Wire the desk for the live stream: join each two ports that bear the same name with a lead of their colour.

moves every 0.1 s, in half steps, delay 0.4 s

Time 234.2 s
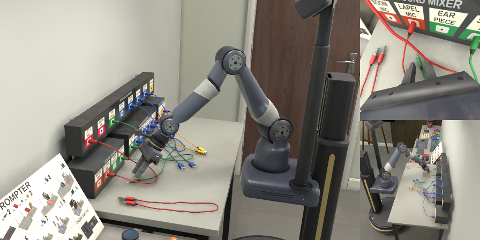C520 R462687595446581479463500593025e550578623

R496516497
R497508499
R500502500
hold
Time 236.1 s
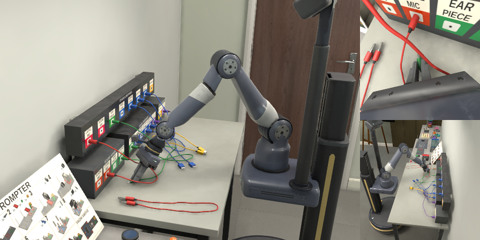C520 R461692593451584476457500590009e546582622

R537438530515538460500
R516430533510546469500
R488432532504550482500
R452452529500554500500
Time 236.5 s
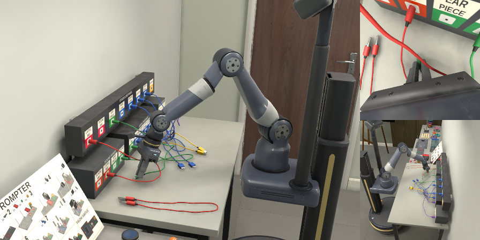C520 R466687596470594487461501592010e548580622

R425480521501554518500
R421514514505542534500
R436536508508526544500
R460542502509510545500
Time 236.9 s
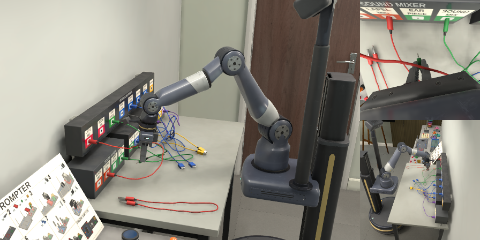C520 R467673603486599499495500600010e549579623

R480536497508502539500
R494526494506498531500
R500516496504498520500
R501508497502498512500
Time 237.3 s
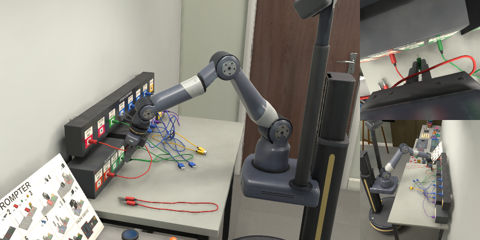C520 R451677605464593509523499597010e545583621

R502504499502500508500
R503500501500500504500
hold
hold
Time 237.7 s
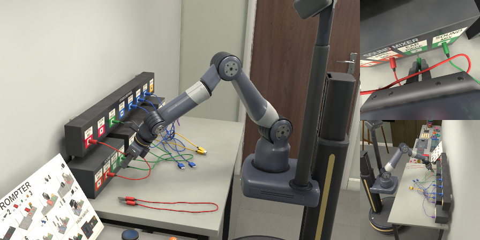C520 R449682604447584512523500597010e546583618

hold
hold
hold
hold
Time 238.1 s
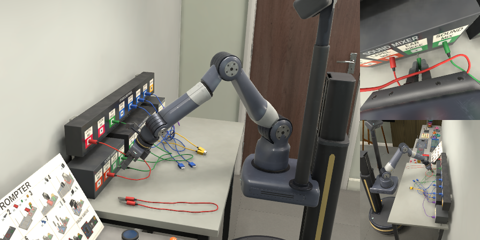C520 R450683604444582513523500597010e546583618

R498498501
R494498501
R493498504
R491498505501500502500
R487498505
R484498504
R482498505
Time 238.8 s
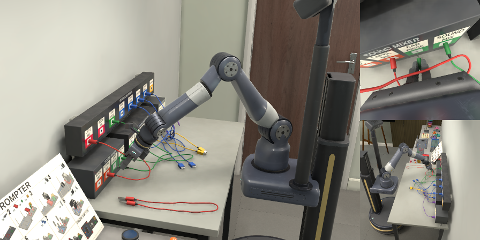C520 R448683604444582513523500597010e545583618

R482498505
R482498505499500503500
R481498506500500504500
R476498506501498506500
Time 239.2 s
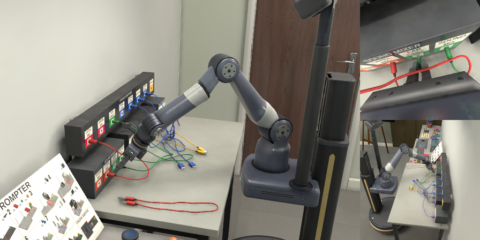C520 R445683605443581513523500597010e544585618

R470498507500498509500
R468498508
hold
R472498506
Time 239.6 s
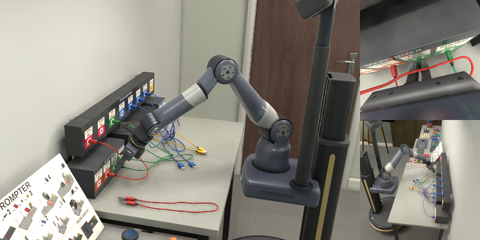C520 R444683605444582513523500597010e542586618

hold
R476498506
R489498504500500504500
R502498499501500502500
